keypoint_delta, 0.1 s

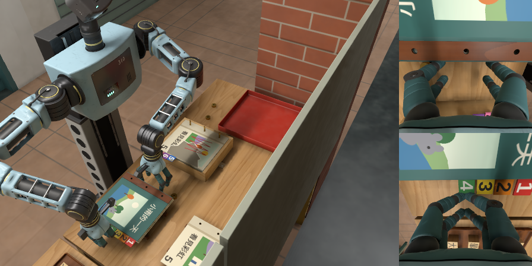R -355 1009 531, 1 100 7, 83 3 -55, 0, tips 18 -6 131, 19 5 131, -19 4 131, -19 -7 131. L -210 1010 750, -8 100 -6, -83 -4 55, 70, tips 19 43 131, 19 -43 131, -19 -43 131, -19 43 131. Base. Camera 1048, -3 71 70, 100 5 0

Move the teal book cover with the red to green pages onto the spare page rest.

R499514500501500501502500502t501510496i500483492m500484492r500516492 L493514493494500499502499494t502500499i500499500m500500500r500500500 B500500500
